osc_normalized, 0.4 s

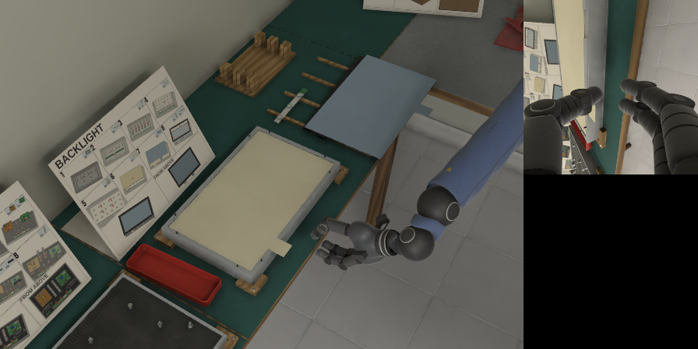R 803 -121 48, 82 0 -57, -57 -1 -82, 24, tips 0 -24 176, 15 23 178, -15 23 178. Base. Camera 423 747 1304, 37 -57 -74, -84 -54 0

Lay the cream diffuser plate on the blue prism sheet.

[0.127, 0.333, 0.014, 0.000, 0.000, 0.000, 0.68, 0.000, 0.000, 0.000, 0.000, 0.000, 0.000, 0.000, 0.000, 0.000, 0.000, 0.000, 0.000]
